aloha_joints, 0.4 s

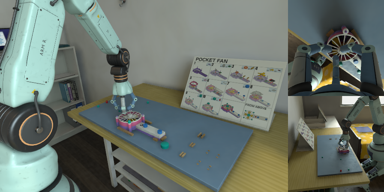R joints -13 8 122 -4 39 89, 361 83 79, 0 0 -100, 30 -95 0, 24, tips 0 -20 132, 17 10 132, -18 10 132. Torso joints 147. Base. Camera -111 -498 441, 67 64 -37, 67 -74 -6
[-0.222, 0.138, 2.127, -0.077, 0.681, 1.546, 0.17, 0.000, -0.020, 0.132, 0.017, 0.010, 0.132, -0.018, 0.010, 0.132, 0.147, 0.000, 0.000, 0.000]

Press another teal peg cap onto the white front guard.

[-0.394, 0.330, 1.881, -0.106, 0.749, 1.644, 0.17, 0.000, -0.019, 0.132, 0.018, 0.010, 0.132, -0.018, 0.010, 0.132, 0.147, 0.000, 0.000, 0.000]
